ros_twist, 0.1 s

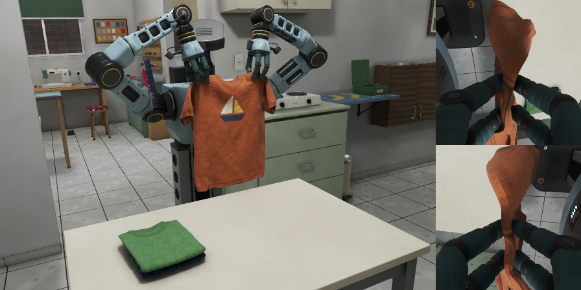R 244 -103 423, 17 22 -96, -98 0 -18, 0, tips 18 -5 132, 19 9 131, -19 9 132, -19 -5 132. L 242 117 423, 17 -23 -96, 98 0 18, 0, tips 18 7 132, 19 -8 133, -19 -6 133, -19 9 133. Base. Camera 1395 -575 548, -87 40 -27, 42 90 -4

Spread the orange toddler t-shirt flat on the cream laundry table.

right_twist: {linear: {x: 0.000, y: -0.001, z: -0.146}, angular: {x: 0.00, y: 0.00, z: 0.00}}
right_gripper: {position: 0.000}
right_thumb: {thumb_x: 0.000, thumb_y: 0.000, thumb_z: 0.000}
right_index: {index_x: 0.000, index_y: 0.000, index_z: 0.000}
right_middle: {middle_x: 0.000, middle_y: 0.000, middle_z: 0.000}
right_ring: {ring_x: 0.000, ring_y: 0.000, ring_z: 0.000}
left_twist: {linear: {x: -0.012, y: -0.001, z: -0.140}, angular: {x: -0.07, y: 0.14, z: -0.01}}
left_gripper: {position: 0.000}
left_thumb: {thumb_x: 0.000, thumb_y: 0.000, thumb_z: 0.000}
left_index: {index_x: 0.000, index_y: 0.000, index_z: 0.000}
left_middle: {middle_x: 0.000, middle_y: 0.000, middle_z: 0.000}
left_ring: {ring_x: 0.000, ring_y: 0.000, ring_z: 0.000}
cmd_vel: {linear: {x: 0.000, y: 0.000}, angular: {z: 0.00}}
